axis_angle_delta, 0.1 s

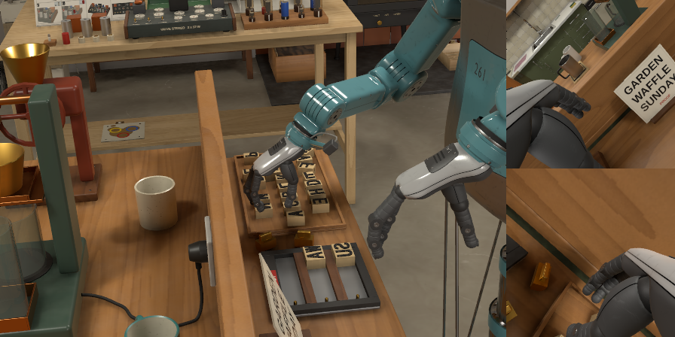R 436 -257 63, 0 1 -100, 98 -18 0, 40, tips 15 19 125, 21 74 125, 4 74 125. L 416 340 312, 0 0 -100, -97 26 0, 96, tips 15 12 123, 21 -106 124, 4 -106 125. Base. Camera 834 1122 853, -23 -87 -44, -96 28 -5

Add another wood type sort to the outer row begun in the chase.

right position: 0.7 -4.1 -0.7; rotation: -0.61 -0.36 0.71 0.7; gripper: 4.0; thumb: 0.0 0.0 0.0; index: 0.0 0.0 0.0; middle: 0.0 0.0 0.0
left position: 0.0 0.0 0.0
base: 0.0 0.0 0.0
